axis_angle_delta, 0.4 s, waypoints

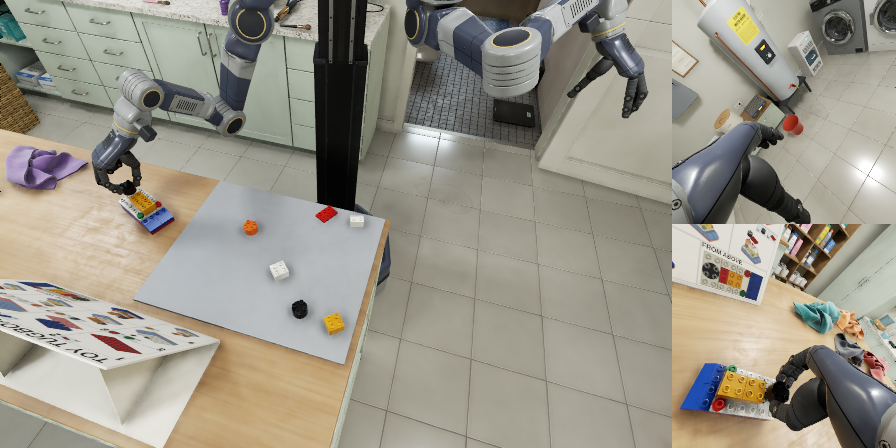R 374 -504 73, 0 -1 -100, 58 -81 1, 24, tips 16 26 124, 23 66 125, 7 65 125, -10 43 56, -22 42 51. L 242 589 261, 0 0 -100, -62 -78 -1, 96, tips 15 12 123, 21 -106 124, 4 -106 125, -13 -107 122, -28 -104 102. Base. Camera 1008 10 702, -65 0 -76, -3 100 2

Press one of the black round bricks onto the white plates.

right position: 0.0 0.1 -1.3; gripper: 0.9; thumb: 0.3 2.3 -0.7; index: -0.1 -1.4 -0.4; middle: -0.1 -1.1 -0.5; ring: 0.0 0.0 0.0; little: 0.1 -0.1 0.1
left position: 0.0 0.0 0.0
base: 0.0 0.0 0.0
